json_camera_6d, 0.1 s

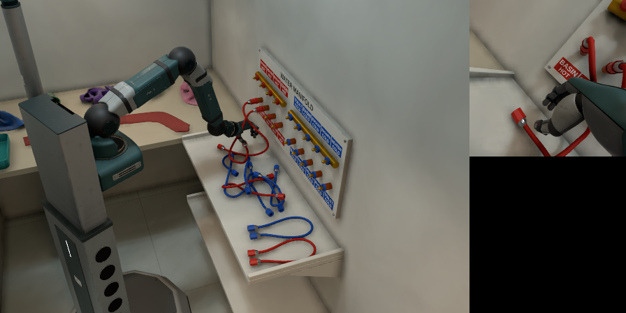R 61 -81 2140, 29 58 77, 73 -65 21, 34, tips 15 22 125, 21 71 126, 4 71 126. Base. Camera 2046, 0 -81 -59
{"arm": {"position": [0.061, -0.081, 2.140], "rotation": [-0.618, -0.498, 0.608, 0.731, -0.648, 0.212], "gripper": 0.034, "thumb": [0.015, 0.022, 0.125], "index": [0.021, 0.071, 0.126], "middle": [0.004, 0.071, 0.126]}, "base": [0.000, 0.000, 0.000]}

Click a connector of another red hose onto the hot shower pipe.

{"arm": {"position": [0.040, -0.049, 2.104], "rotation": [-0.463, -0.700, 0.543, 0.858, -0.508, 0.076], "gripper": 0.029, "thumb": [0.015, 0.023, 0.125], "index": [0.021, 0.070, 0.126], "middle": [0.004, 0.070, 0.126]}, "base": [0.000, 0.000, 0.000]}
